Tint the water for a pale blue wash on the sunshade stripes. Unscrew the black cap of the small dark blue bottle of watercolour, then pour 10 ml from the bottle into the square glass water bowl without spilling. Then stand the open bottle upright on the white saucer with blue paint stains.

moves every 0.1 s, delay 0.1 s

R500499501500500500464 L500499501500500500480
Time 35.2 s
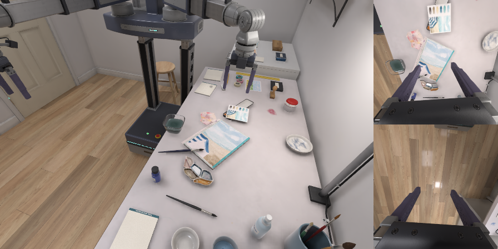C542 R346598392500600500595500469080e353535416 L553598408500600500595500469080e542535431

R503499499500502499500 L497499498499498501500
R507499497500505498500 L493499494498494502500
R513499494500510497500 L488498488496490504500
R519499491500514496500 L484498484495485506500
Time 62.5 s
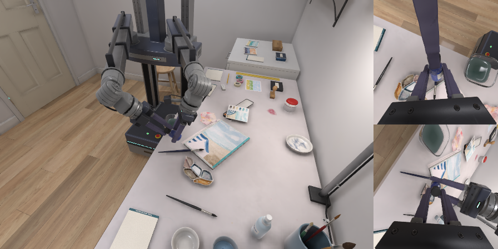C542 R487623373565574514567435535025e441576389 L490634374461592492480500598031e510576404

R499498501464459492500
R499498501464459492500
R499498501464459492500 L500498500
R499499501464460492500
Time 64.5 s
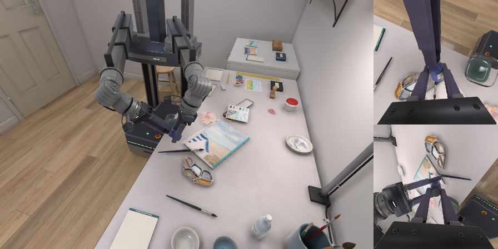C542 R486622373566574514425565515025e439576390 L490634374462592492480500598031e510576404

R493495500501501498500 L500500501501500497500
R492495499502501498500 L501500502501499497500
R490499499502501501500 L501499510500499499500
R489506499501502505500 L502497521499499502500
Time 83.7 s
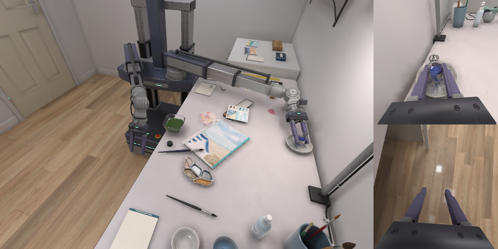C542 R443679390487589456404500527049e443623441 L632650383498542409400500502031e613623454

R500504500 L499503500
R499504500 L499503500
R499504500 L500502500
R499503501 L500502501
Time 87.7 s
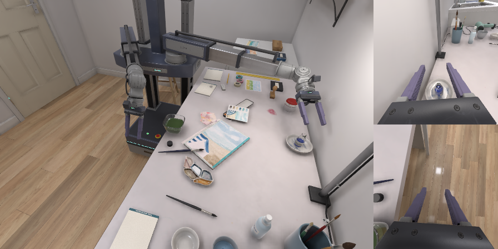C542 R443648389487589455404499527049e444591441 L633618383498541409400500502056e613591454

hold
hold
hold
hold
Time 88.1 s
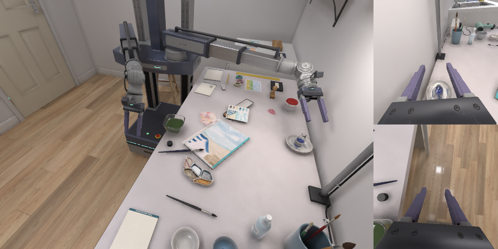C542 R444646389487589456404500527049e444590441 L633617383498542409400500502056e613590454

hold
hold
hold
hold
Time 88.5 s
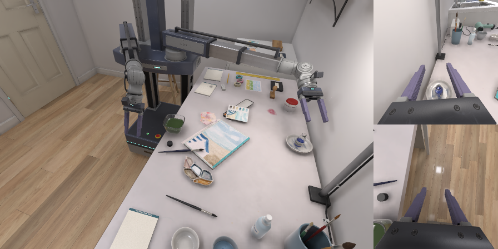C542 R444646389487589456404500527049e444590441 L633617383498542409400500502056e613590454

hold
hold
hold
hold
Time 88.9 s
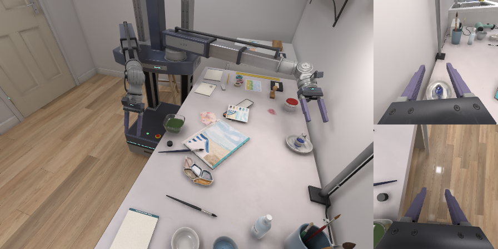C542 R444646389487589456404500527049e444590441 L633617383498542409400500502056e613590454

hold
hold
hold
hold
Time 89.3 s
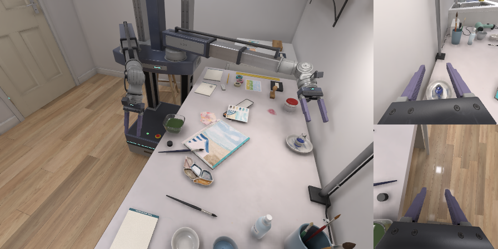C542 R444646389487589456404500527049e444590441 L633617383498542409400500502056e613590454

hold
hold
hold
hold
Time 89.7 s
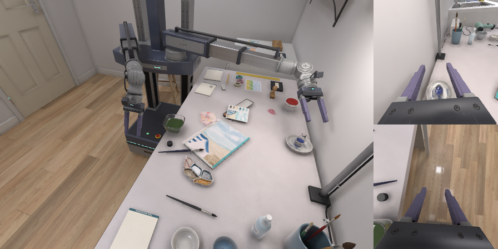C542 R444646389487589456404500527049e444590441 L633617383498542409400500502056e613590454

done
